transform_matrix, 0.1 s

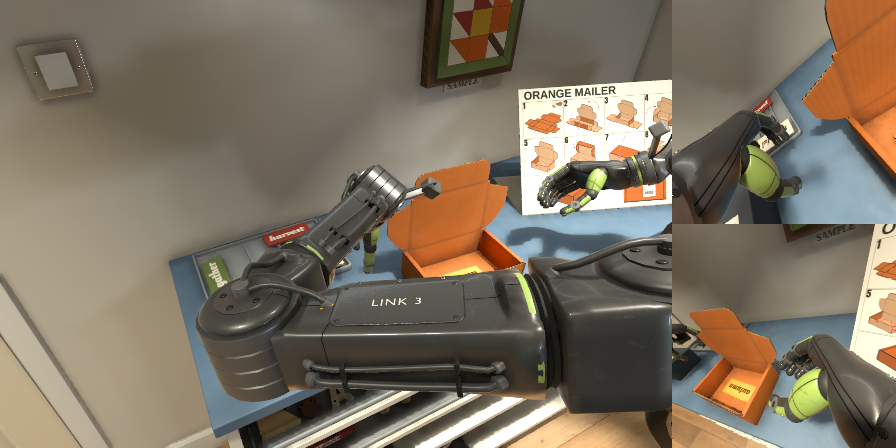R 424 -167 141, -2 81 -58, 100 3 0, 37, tips 15 21 124, 21 72 126, 3 72 126, -12 72 122, -27 75 109. L 502 226 102, -1 -1 -100, -100 6 1, 53, tips 15 -13 124, 23 -81 125, 6 -81 125, -10 -40 66, -21 -39 60. Base. Camera -55 514 620, 75 -33 -58, -42 -90 -4
right matrix: -0.016 1.000 -0.020 0.424 0.580 0.026 0.814 -0.167 0.814 0.001 -0.580 0.141; gripper: 0.037; thumb: 0.015 0.021 0.124; index: 0.021 0.072 0.126; middle: 0.003 0.072 0.126; ring: -0.012 0.072 0.122; little: -0.027 0.075 0.109
left matrix: -0.064 -0.998 -0.009 0.502 -0.998 0.064 -0.006 0.226 0.007 0.009 -1.000 0.102; gripper: 0.053; thumb: 0.015 -0.013 0.124; index: 0.023 -0.081 0.125; middle: 0.006 -0.081 0.125; ring: -0.010 -0.040 0.066; little: -0.021 -0.039 0.060
base: 0.000 0.000 0.000

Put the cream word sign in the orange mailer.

right matrix: -0.015 1.000 -0.021 0.425 0.580 0.026 0.814 -0.167 0.815 0.000 -0.580 0.141; thumb: 0.015 0.020 0.124
left matrix: -0.059 -0.998 -0.004 0.552 -0.998 0.059 -0.013 0.250 0.013 0.003 -1.000 0.098; index: 0.023 -0.080 0.125; middle: 0.006 -0.081 0.126
